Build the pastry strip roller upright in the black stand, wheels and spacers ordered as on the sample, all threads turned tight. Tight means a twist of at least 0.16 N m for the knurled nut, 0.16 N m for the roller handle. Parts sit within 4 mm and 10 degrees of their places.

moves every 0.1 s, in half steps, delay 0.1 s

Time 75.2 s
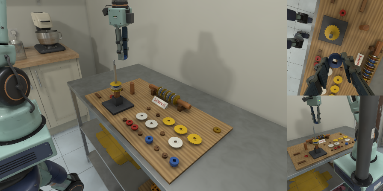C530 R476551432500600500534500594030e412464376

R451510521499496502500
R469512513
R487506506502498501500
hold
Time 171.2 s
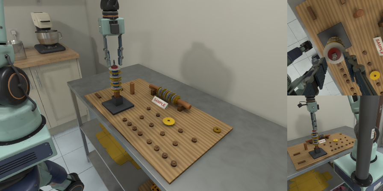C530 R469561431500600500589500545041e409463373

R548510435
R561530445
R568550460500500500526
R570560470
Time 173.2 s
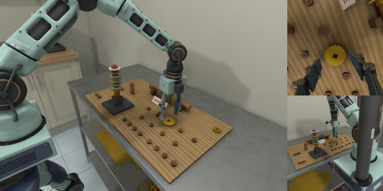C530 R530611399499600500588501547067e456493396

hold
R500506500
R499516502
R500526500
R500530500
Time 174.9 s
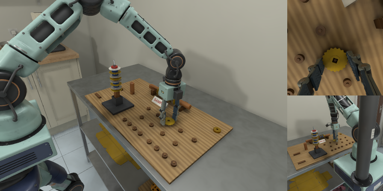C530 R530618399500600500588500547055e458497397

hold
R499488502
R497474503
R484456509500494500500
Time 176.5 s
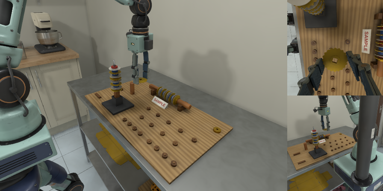C530 R496572419500600500560500580055e423468383

R436426537500478500500
R433434538499476502500
R430446541499476502500
R428470540499478502500
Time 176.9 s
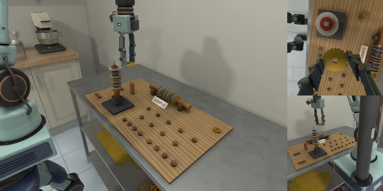C530 R482556427500600500546500589055e415464374

R433494538501480503500
R452508528501486503500
R468510520500492500500
R486506509
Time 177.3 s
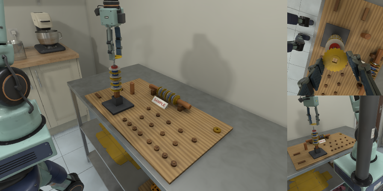C530 R467553435500600500532500595055e411462371

hold
hold
hold
R500508500502502501500
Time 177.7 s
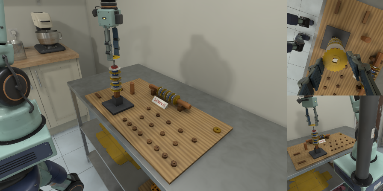C530 R466553436500600500531500595055e411462371

R500516500502504501500
R500522500
R500524500
R500526500
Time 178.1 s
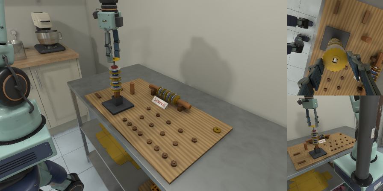C530 R466557436499600500533500595055e411463372

R501526498
R501522498
R500518500
hold
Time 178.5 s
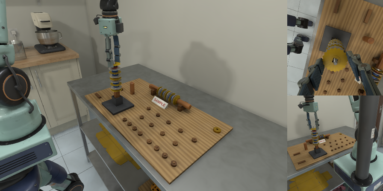C530 R466562436500600500533500594055e411463373

R500504500499500502512
hold
R500500500500500500500
hold
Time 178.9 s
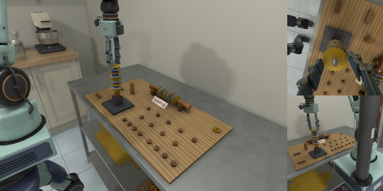C530 R466563436499600500533500595067e412463374

hold
hold
R503490499
R508480497
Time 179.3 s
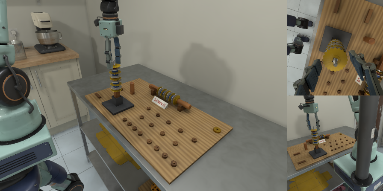C530 R466563436499600500533500595067e412463374

R530480490
R552488482
R577500475500496500500
R590510469501490498500
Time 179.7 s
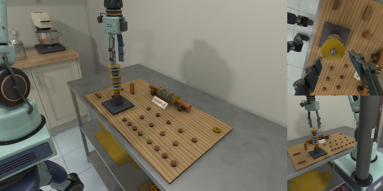C530 R472560434499600500533500594067e413464374

R592526464500484496500
R592540459500476494500e535520531
R591546461500474494500
R591546461500474494474
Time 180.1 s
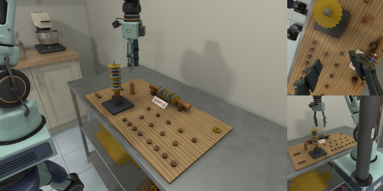C530 R495566425501600501518499598067e423469382

R588544462502474494500
R588544462502472494500
R586544463500474494500
R588546462500474494500
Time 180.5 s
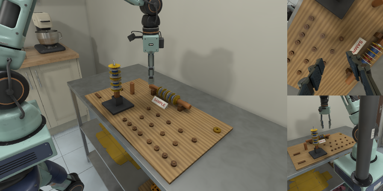C530 R512575418504600502501498600048e433473385

R588546462502474494500
R589546460502474494500
R589544460500474494500
R588544462500472494500
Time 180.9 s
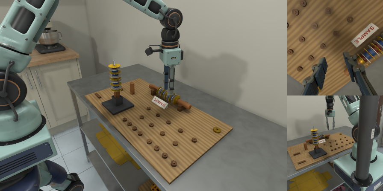C530 R531585409506600504481497598041e448481386

R586544463502474494500
R588546462503474493500
R588544464503474493500
R588544464500474494500
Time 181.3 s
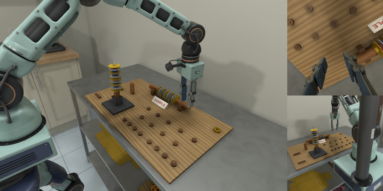C530 R550595400509599507462497592041e464492383

R588544464500474494500
R588544462500474494500
R581542464502476494500
R572538471502478494500
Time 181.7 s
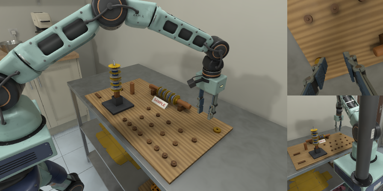C530 R572606391510599509442498581041e482513373

R554528478502484494500
R533516487501490496500
R515504495
R505502498
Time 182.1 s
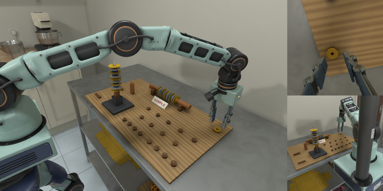C530 R582611387511599512433499575041e488525369

hold
hold
R500508500
R500516500
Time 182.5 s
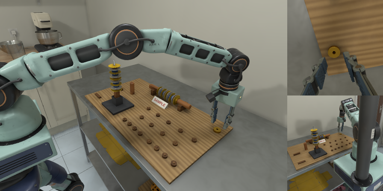C530 R582612387512599512434499575041e488525369

R499526502
R500530500
R502526501
R502518501
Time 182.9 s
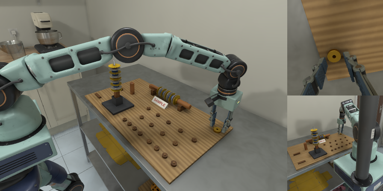C530 R582617387512599512434499575041e489528369

hold
hold
R500500500
R500500500500500500482
hold
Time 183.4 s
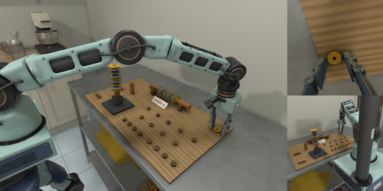C530 R582619387512599512434499575041e489529369

hold
hold
hold
hold
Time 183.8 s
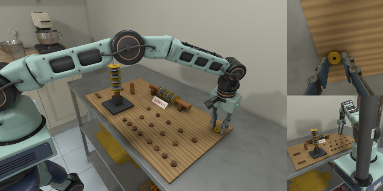C530 R582619387512599512434499575030e489529369

R500500500500500500490
hold
hold
hold
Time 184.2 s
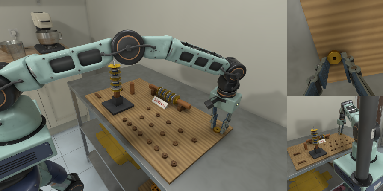C530 R582619387512599512434499575030e489529369

hold
R500488500
R496476500
R480462507
R461456517
R439450527e452404533
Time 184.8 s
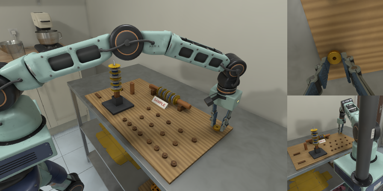C530 R581615387512599512434499575030e487524370

R425450532
R419448535
R416448533
R416448533
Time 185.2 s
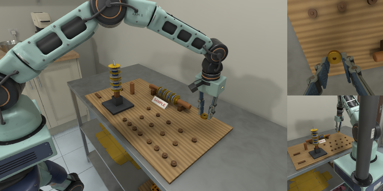C530 R566603394513598512434499575030e475502376

R415448535
R418450534
R417450536
R416448537
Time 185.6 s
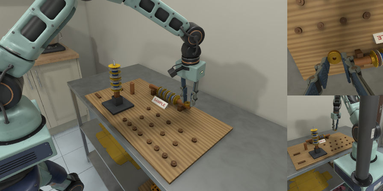C530 R545591402513598512434499575030e456482378

R417448536
R417450536
R419450536
R416448537
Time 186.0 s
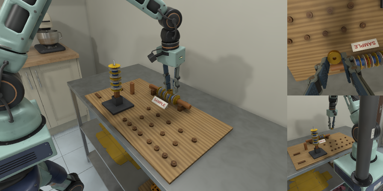C530 R527580411513598512434499575030e440472377

R417448536
R417448536
R417448536
R417450536
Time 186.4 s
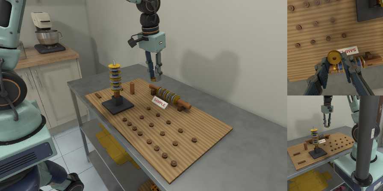C530 R509568418513599512434500575030e426465371

R417450536
R417450536
R417448536
R417452536
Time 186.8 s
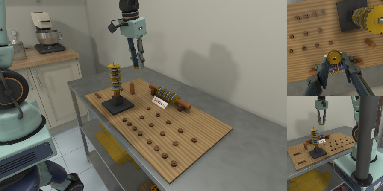C530 R492558425513599512434500575030e418462365

R417458536
R419478535
R430498530
R450510523
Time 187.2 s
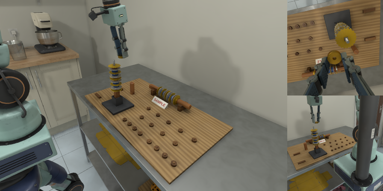C530 R472550434512599511434500575030e410460359

R471512514
R486506507
hold
hold
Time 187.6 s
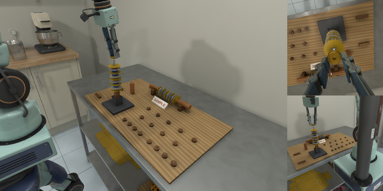C530 R467552437512599511434500575030e410460359

hold
R501502498
R500504500
R500508500
R500510500
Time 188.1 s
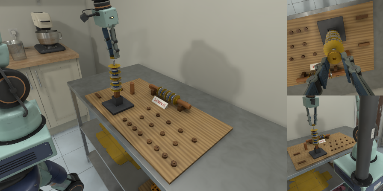C530 R467552436512599511434499575030e410460359

R500510500
R500508500
R500510500
R500510500
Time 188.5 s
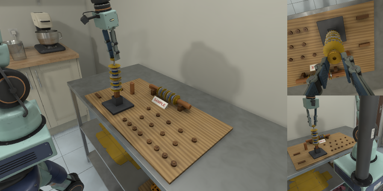C530 R467555437512599511434499575030e410460359

R500510500
R501510498
R501510498
R500510500
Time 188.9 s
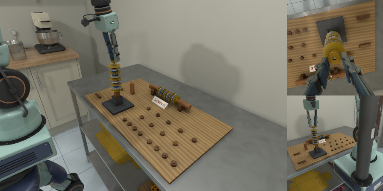C530 R467557436512599511433499575030e410460360

R500508500
R500506500
R500506500
R500506500
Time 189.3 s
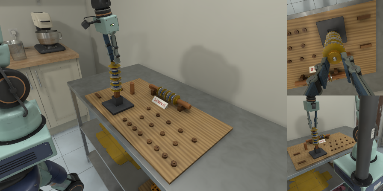C530 R467559436512599511434499575029e410460360

R500500500
hold
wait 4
R500500500500500500511
hold
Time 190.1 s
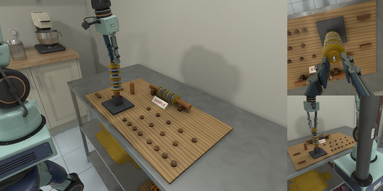C530 R467559436512599512434499575029e410461360

hold
hold
hold
R498500499497500501500
R498500499495500507500
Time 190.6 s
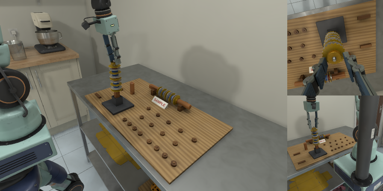C530 R467559436512599512434499575040e410461360

R498502499491500512500
R501504498486500514500
R498502499486500514500
R498502499489500511500
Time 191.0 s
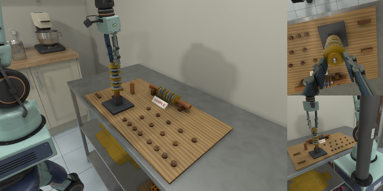C530 R466559436505600505434499575040e413462365

R499500497493500506500
hold
hold
R500502500500458500500
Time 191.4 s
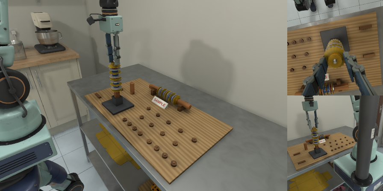C530 R466559436499600499434500575040e415463369

R500502500500416500500
R500500500500400500500
R500498500500398500500
R500500500500400500500
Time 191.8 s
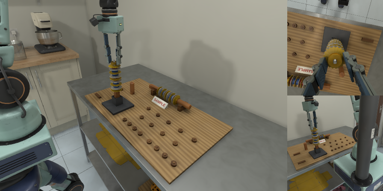C530 R466559436499600499406500534040e416463369

R502500501500402500500
R500500500500400500500
R500500500500400500500
R500500500500400500500
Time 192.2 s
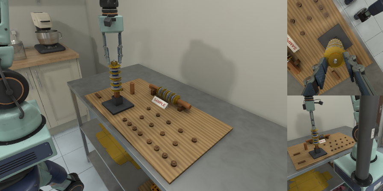C530 R466559436499600500412499452040e417463368

R500500500500400500500
R500500500500398500500
R500500500500400500500
R500500500500402500500
